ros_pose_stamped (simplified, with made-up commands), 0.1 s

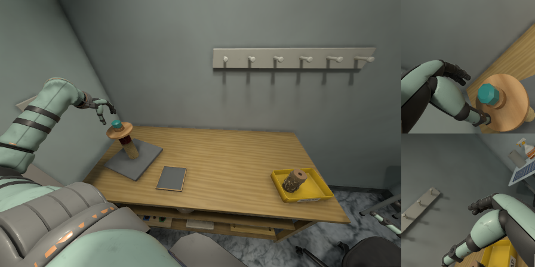R 429 -271 309, 68 72 11, 73 -68 -4, 81, tips 13 -10 103, 18 89 104, 3 90 105. L 276 689 328, 3 4 -100, -87 -49 -5, 66, tips 13 1 105, 18 -79 106, 3 -78 105. Base. Head 33 40. Camera 83 48 676, 61 42 -67, 54 -84 -2
right_pose: {position: {x: 0.4290, y: -0.2711, z: 0.3085}, orientation: {x: -0.617, y: -0.251, z: -0.679, w: 0.309}}
right_gripper: {position: 0.0806}
right_thumb: {thumb_x: 0.0126, thumb_y: -0.0103, thumb_z: 0.1033}
right_index: {index_x: 0.0178, index_y: 0.0890, index_z: 0.1043}
right_middle: {middle_x: 0.0034, middle_y: 0.0896, middle_z: 0.1053}
left_pose: {position: {x: 0.2765, y: 0.6886, z: 0.3281}, orientation: {x: -0.864, y: 0.503, z: -0.004, w: 0.024}}
left_gripper: {position: 0.0663}
left_thumb: {thumb_x: 0.0131, thumb_y: 0.0005, thumb_z: 0.1047}
left_index: {index_x: 0.0182, index_y: -0.0786, index_z: 0.1055}
left_middle: {middle_x: 0.0028, middle_y: -0.0781, middle_z: 0.1054}
base: {forward: 0.0000, left: 0.0000, turn_left: 0.000}
head: {pan: 0.577, tilt: 0.699}

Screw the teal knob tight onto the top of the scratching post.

right_pose: {position: {x: 0.4288, y: -0.2711, z: 0.3089}, orientation: {x: -0.617, y: -0.251, z: -0.679, w: 0.309}}
left_pose: {position: {x: 0.2536, y: 0.6876, z: 0.3342}, orientation: {x: -0.881, y: 0.467, z: -0.009, w: 0.074}}
left_gripper: {position: 0.0665}
left_thumb: {thumb_x: 0.0136, thumb_y: 0.0005, thumb_z: 0.1045}
left_index: {index_x: 0.0181, index_y: -0.0791, index_z: 0.1054}
left_middle: {middle_x: 0.0029, middle_y: -0.0783, middle_z: 0.1054}
base: {forward: 0.0001, left: 0.0000, turn_left: 0.000}
head: {pan: 0.575, tilt: 0.699}
